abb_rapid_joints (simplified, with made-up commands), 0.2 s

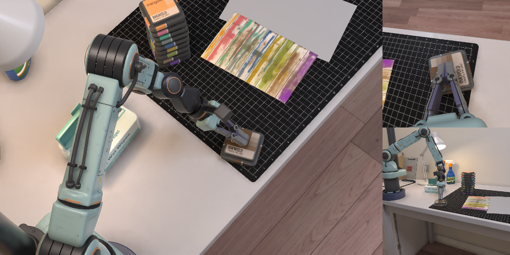R joints -21 56 4 108 49 13 -100, 389 -26 46, 24 -66 -72, -94 -34 0, 0. Camera -14 -315 1170, 29 31 -91, 62 -78 -7
MoveAbsJ [-20.8,56.3,3.9,107.8,49.1,12.6,-99.7], v10, fine, tool0;
g_MoveTo 0.0;

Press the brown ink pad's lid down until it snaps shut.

MoveAbsJ [-20.8,57.1,3.9,107.3,49.0,12.5,-99.5], v20, fine, tool0;
